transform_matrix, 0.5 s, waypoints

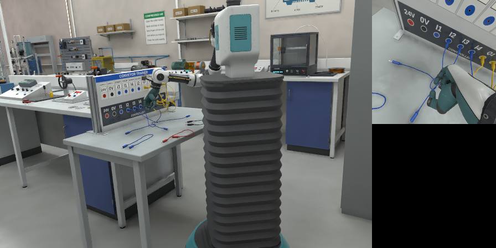R 416 -393 886, -10 41 -91, 67 -65 -37, 8, tips 17 31 107, 18 63 108, 7 44 74, -10 40 66, -21 39 59. Base. Camera 321 1454 1256, -6 -97 -25, -100 7 -6
matrix: 0.739 0.666 -0.105 0.416 0.641 -0.647 0.412 -0.393 0.206 -0.371 -0.905 0.886; gripper: 0.008; thumb: 0.017 0.031 0.107; index: 0.018 0.063 0.108; middle: 0.007 0.044 0.074; ring: -0.010 0.040 0.066; little: -0.021 0.039 0.059
base: 0.000 0.000 0.000

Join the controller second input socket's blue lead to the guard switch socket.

matrix: 0.419 0.871 -0.256 0.400 0.873 -0.310 0.376 -0.383 0.248 -0.381 -0.891 0.876; thumb: 0.018 0.030 0.107; middle: 0.006 0.043 0.074; ring: -0.010 0.041 0.066
